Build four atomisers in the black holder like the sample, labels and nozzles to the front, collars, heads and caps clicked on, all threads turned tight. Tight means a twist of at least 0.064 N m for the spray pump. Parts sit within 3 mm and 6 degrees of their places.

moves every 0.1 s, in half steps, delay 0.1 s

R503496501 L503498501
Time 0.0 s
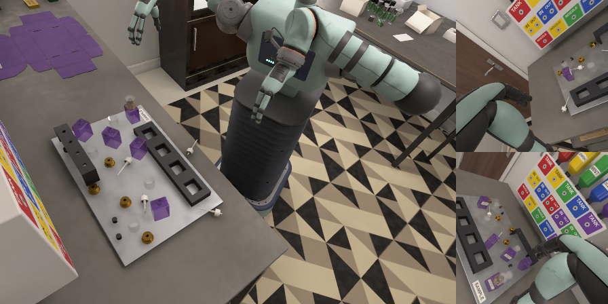C550 R458616443500600500451500413081t513490603i518589604m503590605e469580537 L539618380500600500549500587081t513510603i518411604m503410605e618587370

B504503500
B514510499
B526519499
B536527498
B541531498
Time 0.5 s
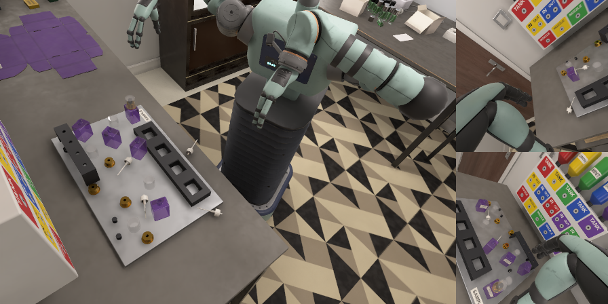C550 R459615435501600499451500413081t513490603i518589604m503590605e469580530 L540617372501600499549500587081t513510603i518411604m503410605e619588363

R504498491 B541531498
B535527499
L500490516 B526519499
B513509499
hold
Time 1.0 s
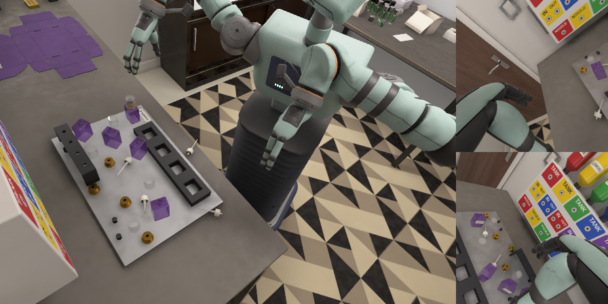C550 R462615409500600501450501413081t513490603i518589604m503590605e475580506 L543618346500600501550499587081t513510603i518411604m503410605e622587337

hold
hold
hold
hold
hold
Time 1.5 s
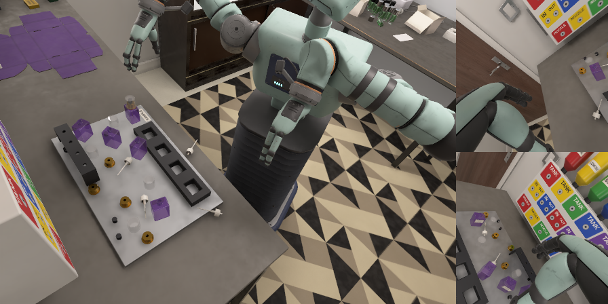C550 R462616411501600500450500413081t513490603i518589604m503590605e473580506 L542618348501600500550499587081t513510603i518411604m503410605e621588337

hold
hold
hold
hold
hold
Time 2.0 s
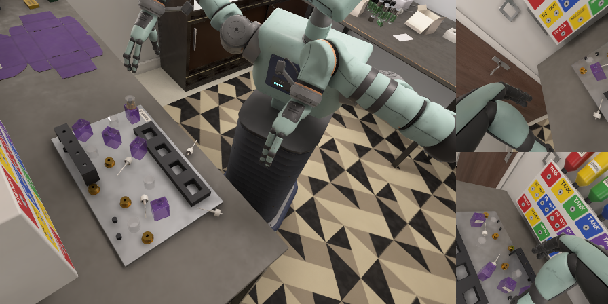C550 R462616412500600500450500413081t513490603i518589604m503590605e474580506 L543617348500600500550500587081t513510603i518411604m503410605e621587337

Ri501500500
Rm501500500
Ri502500500m502500500
hold
hold
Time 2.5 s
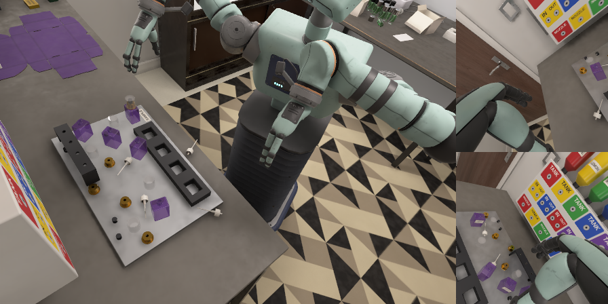C550 R462616412501600500450500413081t513490603i520589604m505590605e474580506 L543617348501600500550500587081t513510603i518411604m503410605e621587337

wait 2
R482510494500498500500t500501500i500497501m500499500 L534492494
R461528486500496500500t500506501i500491501m500493500 L569486486
R448552480500494500500t500511501i500486501m500488500 L601486479
R443576479499492503500t500515501i500488500m500488500 L622490473e628520511
R443590479499488503500t500513500i500491500m500488500 L629496474500500500500e635526526
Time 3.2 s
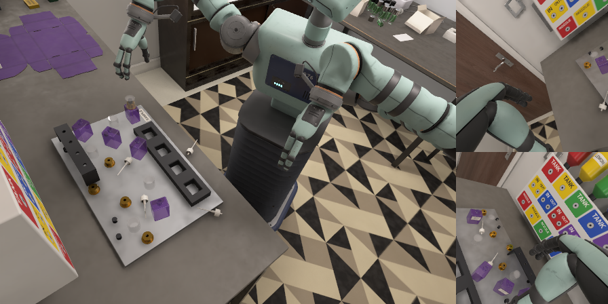C550 R454623409501600500453501412073t513495604i520579606m505583605e470583503 L555616345500600500550500587081t513510603i518411604m503410605e635588338

R445594479499486503500t500506500i500498500m500497500 L624502474e632526542
R447598483499488503500t501524497i499487499m500487498 L600506480
R450600483498490501500t500502500i500498500m500496500 L569510486
R454602486498490501500t501515498i500492499m500491499 L535506493
R461596486501492502500t500491501i501504500m500503501
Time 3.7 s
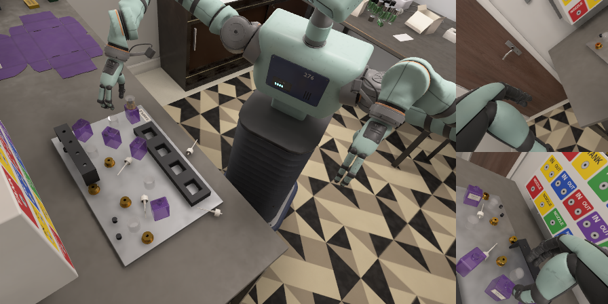C550 R438652402501600500464500407039t513516604i519567605m505568605e459596495 L584617338499600500550501587081t513510603i518411604m503410605e668593349

R474576492501496502500
R486552497
R497526499
hold
hold
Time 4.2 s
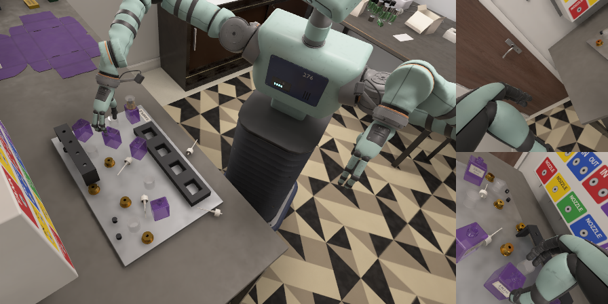C550 R432668400500600500466500406048t513509605i520570605m505570605e455603492 L584617338500600500550500587081t513510603i518411604m503410605e668593349

hold
hold
hold
R501494502 L504496502
R504492502
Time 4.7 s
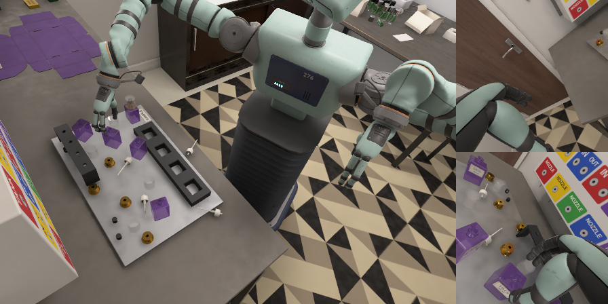C550 R432668400500600500466500406049t513509605i520570605m505570605e455603492 L584617338500600500550500587081t513510603i518411604m503410605e668593349

L504496502
hold
hold
R499522498500498500500
R498546497500496500500
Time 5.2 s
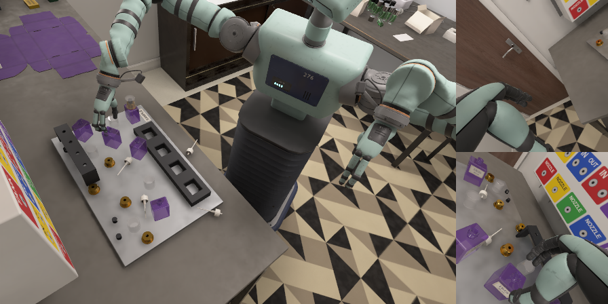C550 R432669400500600500467500406049t513509605i520570605m505570605e455604491 L585617338500600500550500587081t513510603i518411604m503410605e668593349

R499552498
R503544501
R503524501
hold
R501496502
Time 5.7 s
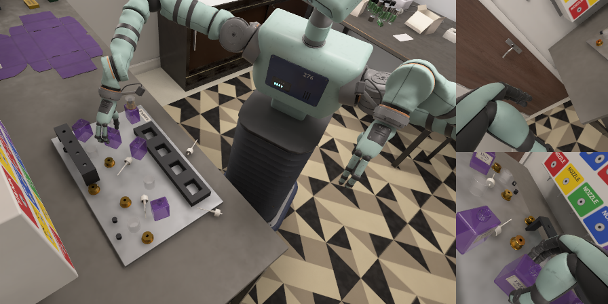C550 R432679400500600500468500405049t513509605i520570605m505570605e453609490 L585617338500600500550500587081t513510603i518411604m503410605e668593349

hold
Rt500502500i500497500m500497500
Rt500504500i500495500m500495500
Ri500495500m500495500
Rt500504500i500495500m500495500
Rt500504500i500495500m500495500
Rt499504500i500495500m500495500
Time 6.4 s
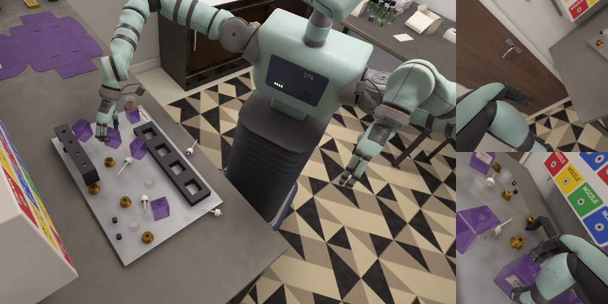C550 R432679400500600500468500405040t513512605i520564605m505565605e453609490 L585617338500600500550500587081t513510603i518411604m503410605e668593349

Rt499505500i500495500m500495500
Rt500505500i500495500m500495500
Rt500501500i500499500m500497500
Rt501507498i499497499m500497498
Rt501514497i499495499m500495498
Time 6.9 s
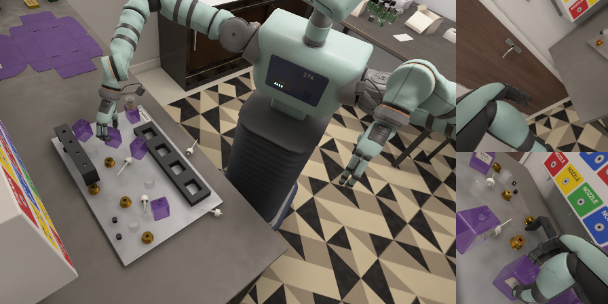C550 R432679400500600500468500405032t513515605i520559606m505559606e453609490 L585617338500600500550500587081t513510603i518411604m503410605e668593349

Rt501519495i499492498m500493497
R503492501
R503474501i499491498m500491497
R504452502
R515432498500502500500
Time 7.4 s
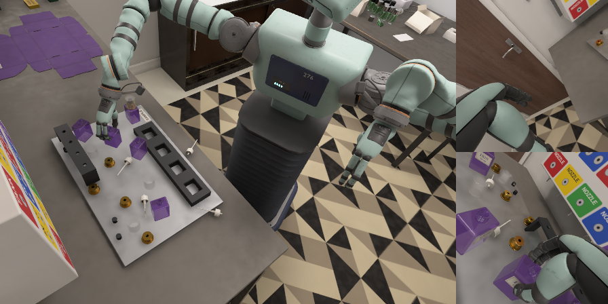C550 R432675400500600500468500405029t513518604i520559605m506559605e454607490 L585617338500600500550500587081t513510603i518411604m503410605e668593349

R532420490500506500500
R563424476500514500500
R592442463500524500500
R609466456500532500500
R615488454500538500500
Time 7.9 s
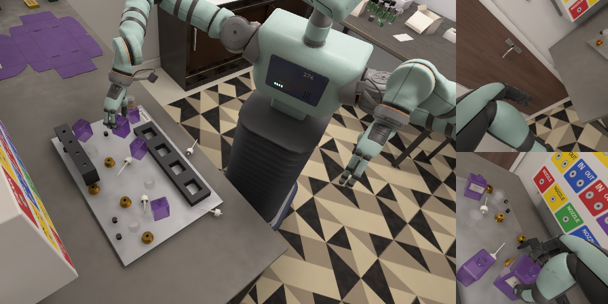C550 R445659395500600500458500409029t512518604i520559605m506559605e454603489 L585617338500600500550500587081t513510603i518411604m503410605e668593349

R617506453499540498500
R614518452499540498500e483558368
R609530456500536500500
R601538462498528501500
R575540473498518501500
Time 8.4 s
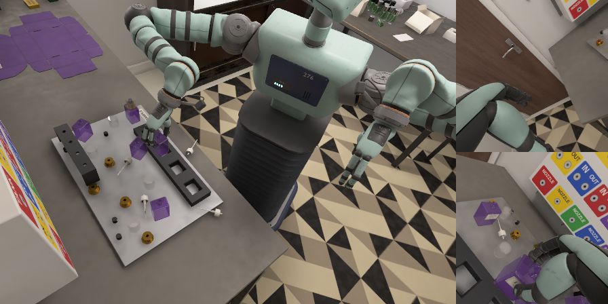C550 R478664381500600500428500431029t512518604i520559605m506559605e450620453 L585617338500600500550500587081t513510603i518411604m503410605e668593349

R543536486500510500500
R519522496
R505506501500502500500
hold
hold
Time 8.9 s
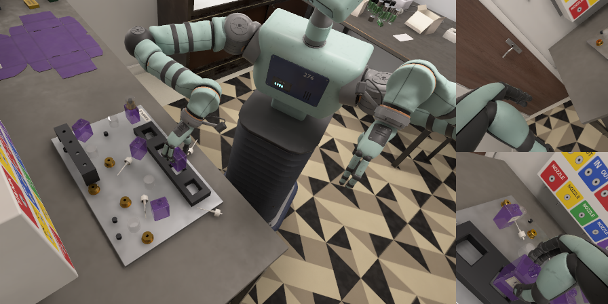C550 R487671377499600500423500436029t512518604i520559605m506559605e452624445 L585617338500600500550500587081t513510603i518411604m503410605e669593349

R498506501499502498500
R497518502496504498500
R497522502t502517496m499491497
R499522503
R501520502
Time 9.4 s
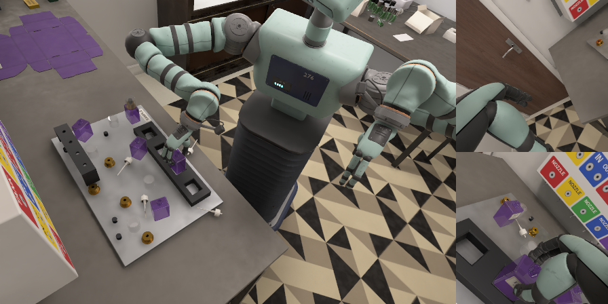C550 R486675377500600499422500438029t513518604i520559605m506559605e452628446 L585617338500600500550500587081t513510603i518411604m503410605e669593349

R501518502
R501510502
hold
hold
hold
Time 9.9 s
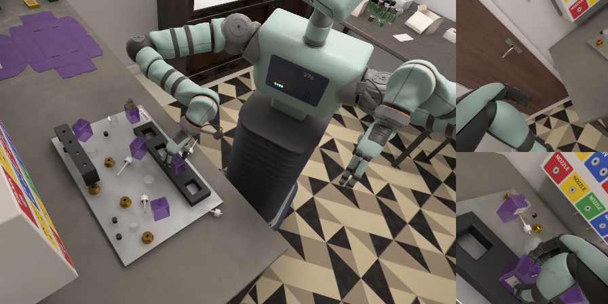C550 R486679377500600499422499438029t513518604i520559605m505559605e452630447 L585617338500600500550500587081t513510603i518411604m503410605e669593349

Rt501509499i500495499m500496499
Rt499500500i500499500m500499500
Rt500499500i500501500m500501500
R501496502500498500500t500499500i500502500m500502500
Rt500499500i500503500m500503500
Rt500498500i500503500m500503500
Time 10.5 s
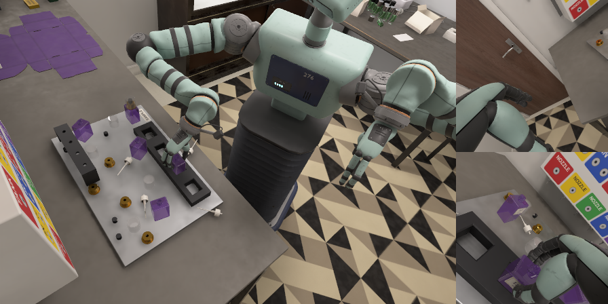C550 R486679377500600499422500437033t513515605i520561605m505561605e452630447 L585617338500600500550500587081t513510603i518411604m503410605e669593349

Rt500493500i500509500m500508500
R501492502500498500500m500508500
R501470502
R500448496500498500500t500498500
R495446477500480500500
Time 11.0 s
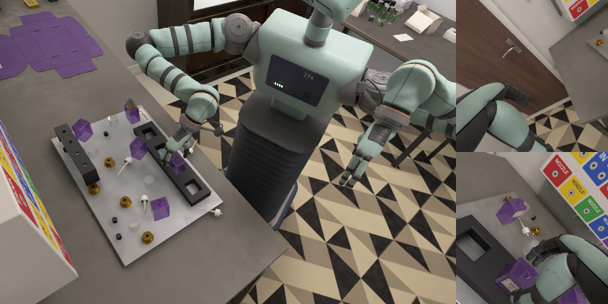C550 R486673377501600499423500436049t512508605i520570605m505570605e452626447 L585617338500600500550500587081t513510603i518411604m503410605e669593349

R492456460500458500500
R490470452500442500500
R490480448500434500500
R489486451498430501500
R490490452498430501500
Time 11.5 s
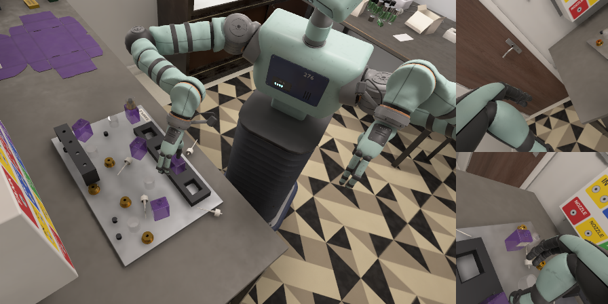C550 R483666364501600500466500406050t512508605i520570605m505570605e451627449 L585617338500600500550500587081t513510603i518411604m503410605e669593349

R491494450500430500500
R491496447500428500500
R489498439497430499500
R488502433497436499500
R488508437498452501500
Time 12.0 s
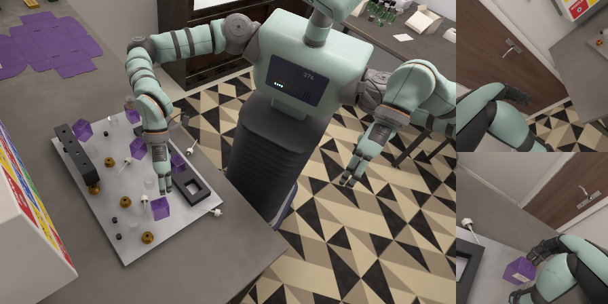C550 R480666347501600501530501405050t512508605i520570605m505570605e455632439 L585617338500600500550500587081t513510603i518411604m503410605e669593349

R491508447498470501500
R496504470499486503500
hold
R500498504498500501500
hold
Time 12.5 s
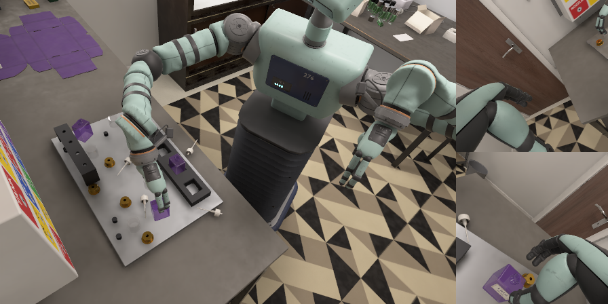C550 R479667340500600501543500410050t512508605i520570605m505570605e459633432 L585617338500600500550500587081t513510603i518411604m503410605e669593349

R499502503
R498522501498498501500
R499542503
R500548504498498501500
R500542504
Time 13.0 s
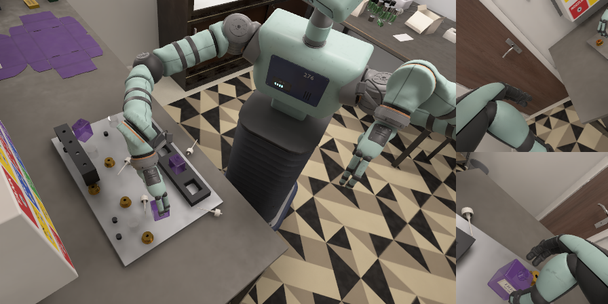C550 R479675340500600500544500410050t512508605i520570605m505570605e459638432 L585617338500600500550500587081t513510603i518411604m503410605e669593349

R500524504
hold
R501498502
hold
Rt500503500i500497500m500497500
Rt500505500i500495500m500495500
Ri500495500m500495500
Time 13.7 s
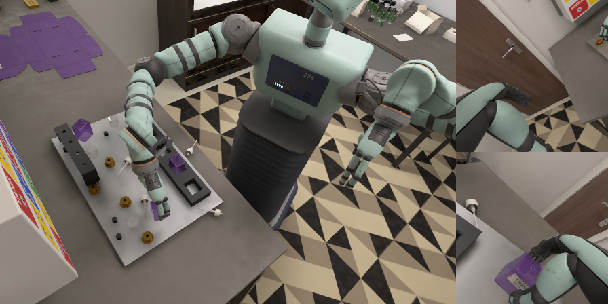C550 R478679340500600499545500410049t512508605i520569605m505570605e460640433 L585617338500600500550500587081t513510603i518411604m503410605e669593349

Rt500504500i500495500m500495500
Rt500504500i500494500m500495500
Rt500504500i500494500m500495500
Rt500505500i500494500m500495500
Rt500505500i500494500m500494500
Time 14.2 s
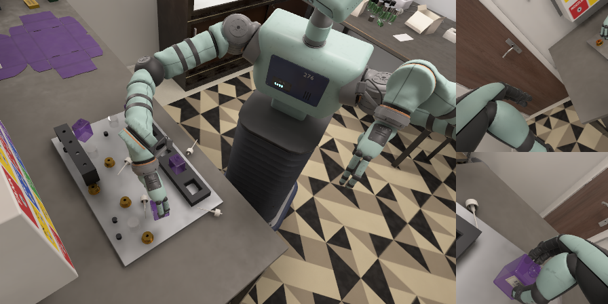C550 R478679340500600499545500410033t513515605i520560606m505561606e460640433 L585617338500600500550500587081t513510603i518411604m503410605e669593349

Rt500500499i500499500m500497500
Rt501507499i499496499m500497499
Rt501514497i499494498m500496498
Rt502519496i499492498m500493497
R501494502
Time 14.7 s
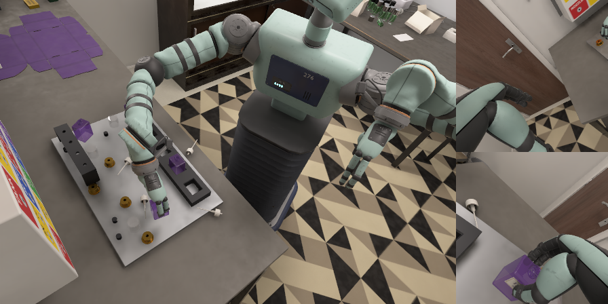C550 R478679340500600499545500410029t513516604i520558605m506559605e460640433 L585617338500600500550500587081t513510603i518411604m503410605e669593349

R501476502t501518496i499491498m499492497
R503460505
R514462515500508500500
R524472525500520500500
R529480532500538500500
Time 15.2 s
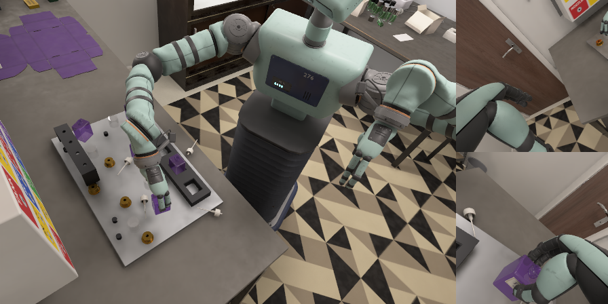C550 R481672343500600500538500407029t512517604i521558605m505558605e458636435 L585617338500600500550500587081t513510603i518411604m503410605e669593349

R531484533500552500500
R530488531500558500500
R528490527500562500500e499492498
R524490525501564497500e504496488
R523490523501564497500
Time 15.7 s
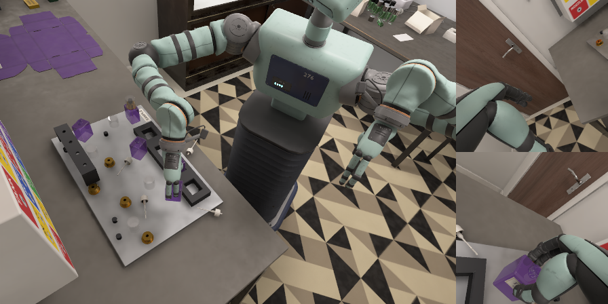C550 R489670350499600500484500401029t512517604i521558605m505558605e455632438 L585617338500600500550500587081t513510603i518411604m503410605e669593349

R524492525500564500500
R527494526500564500500
R529496529500564500500
R531498533500560500500
R531504533502544499500
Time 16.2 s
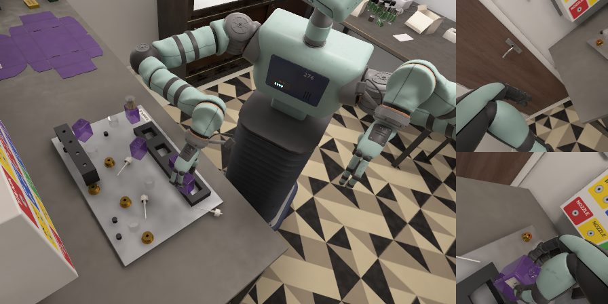C550 R496669357499600499432499427029t512517604i520558605m505558605e459628429 L585617338500600500550500587081t513510603i518411604m503410605e669593349

R529506529502528499500
R519504519502516499500
hold
hold
hold
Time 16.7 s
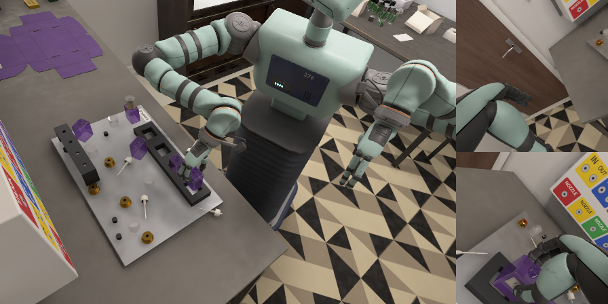C550 R500671361499600500423500437029t512517604i521558605m505558605e461625425 L585617338500600500550500587081t513510603i518411604m503410605e669593349

hold
hold
R500496504
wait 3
R499508498497502499500
R498518497497504499500
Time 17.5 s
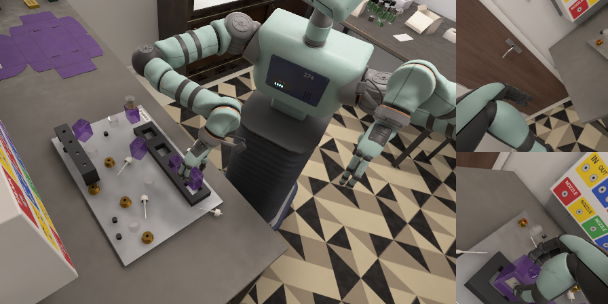C550 R500671361500600500423500437029t512517604i521558605m505558605e461626425 L585617338500600500550500587081t513510603i518411604m503410605e669593349

R499520498
R501522502
R501522502
R499520503
hold
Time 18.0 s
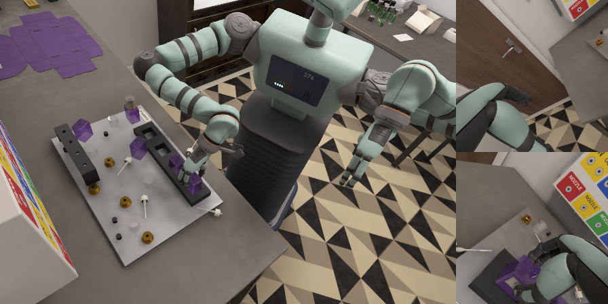C550 R499678360500600499422500438029t512517604i521558605m505558605e462630425 L585617338500600500550500587081t513510603i518411604m503410605e669593349

R502500503
hold
hold
Rt502514497i499493498m500494498
Rt501505499i500498499m500498499
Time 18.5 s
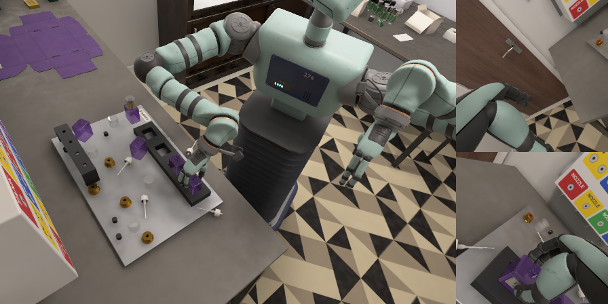C550 R500679361500600499422500438029t512517604i520558605m505558605e462631425 L585617338500600500550500587081t513510603i518411604m503410605e669593349

Rt500499500i500501500m500501500
R499496503499498498500t500499500i500501500m500501500
Rt500498500i500502500m500502500
Rt500498500i500502500m500502500
Rt500495500i500507500m500506500
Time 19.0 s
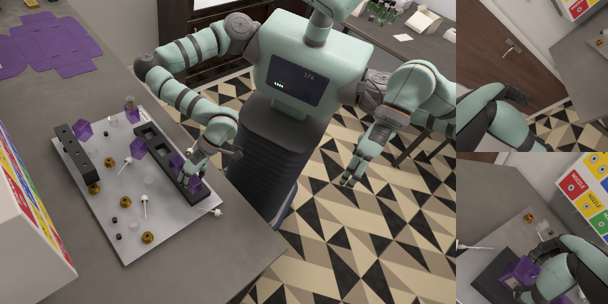C550 R499679361501600499422500437035t512514604i521561605m505561605e462631426 L585617338500600500550500587081t513510603i518411604m503410605e669593349

R501492502500498500500t500493500i500510500m500509500
R501472502t500496500
R496452505501498502500i499504500
R479448515502480503500
R465458528505458504500
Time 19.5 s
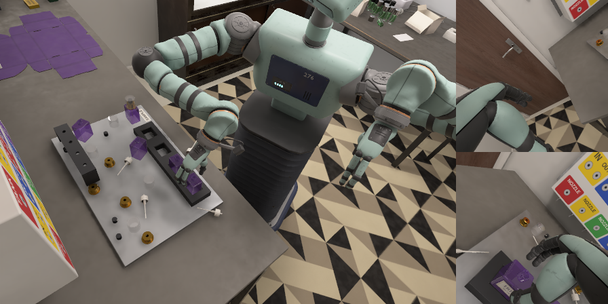C550 R499672361500600500424500435049t512509605i520570605m505570605e461627426 L585617338500600500550500587081t513510603i518411604m503410605e669593349

R457472533505444504500
R455482534504436507500
R459486532503432510500
R461488528503432510500
R464492526502432508500
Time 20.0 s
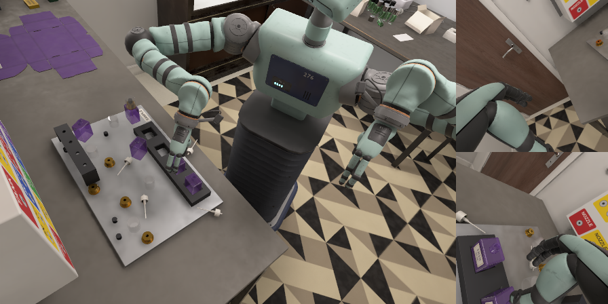C550 R487666369493600502471500404049t512509604i520570605m505570605e452626448 L585617338500600500550500587081t513510603i518411604m503410605e669593349

R465494528501432509500
R465494528499432510500
R464496529498432508500
R462496530498430508500e499494549
R460496531496430509500
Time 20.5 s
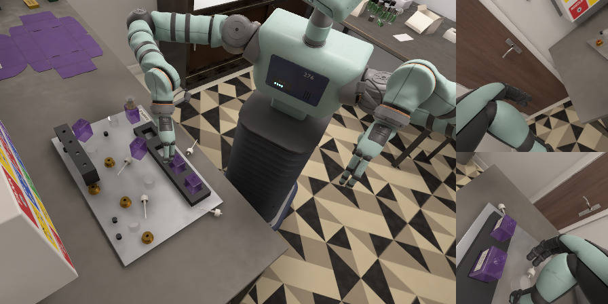C550 R476665377485599493540500409049t512509604i520570605m505570605e449622470 L585617338500600500550500587081t513510603i518411604m503410605e669593349

R457498533495432508500
R454498537495432508500
R444502543495432508500
R437504547494436506500
R442506544495454503500
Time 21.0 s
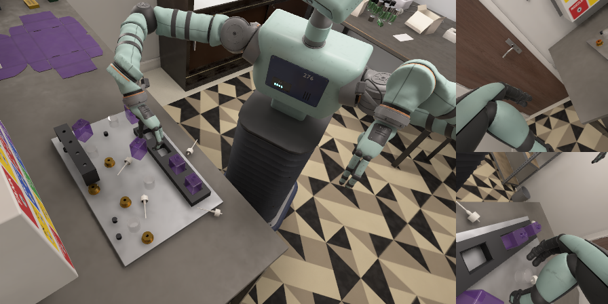C550 R461666387488597479586500449049t512509605i520570605m505570605e450622478 L585617338500600500550500587081t513510603i518411604m503410605e668593349

R454508537497472502500
R476506522499486503500
hold
hold
hold
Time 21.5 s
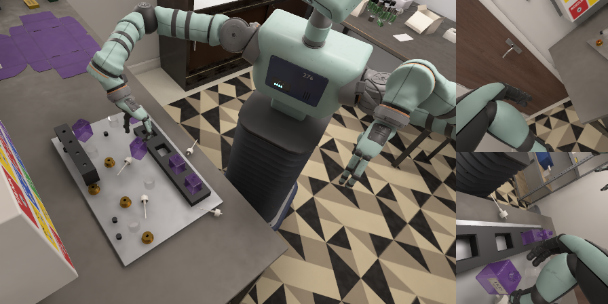C550 R455668392490597476592500461049t512509605i520570605m505570605e450623480 L585617338500600500550500587081t513510603i518411604m503410605e668593349

hold
R501520502
R500544500
R500548500
R503542501
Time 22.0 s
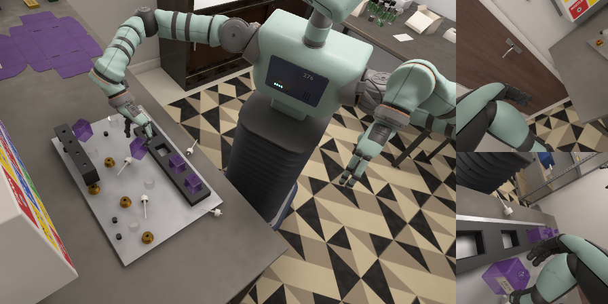C550 R455674392490597476592500461049t512509605i520570605m505570605e450626480 L585617338500600500550500587081t513510603i518411604m503410605e668593349

R503524501
hold
hold
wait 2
Rt500504500i500498500m500497500
Rt500506500i500495500m500495500
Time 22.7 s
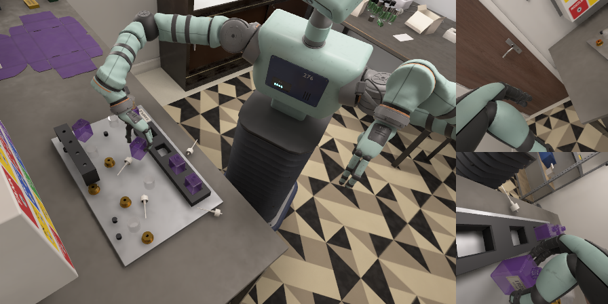C550 R455679391490597476592500461048t512509605i520570605m505569605e451629479 L585617338500600500550500587081t513510603i518411604m503410605e668593349

Rm500495500
Rt500505500i500495500m500495500
Rt500504500i500495500m500495500
Rt500504500i500495500m500495500
Rt500504500i500494500m500495500
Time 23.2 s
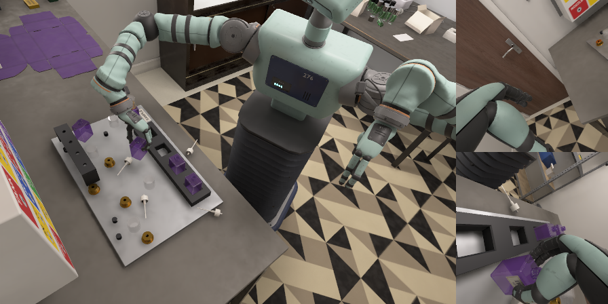C550 R455679391490597476592500461033t512516605i520562606m505562605e451629479 L585617338500600500550500587081t513510603i518411604m503410605e668593349

Rt500499500i500494500m500497500
Rt501503499i500498499m500499499
Rt501511498i500497499m500497499
Rt502518496i499495498m500494498
Rt501517496i499493498m500493498
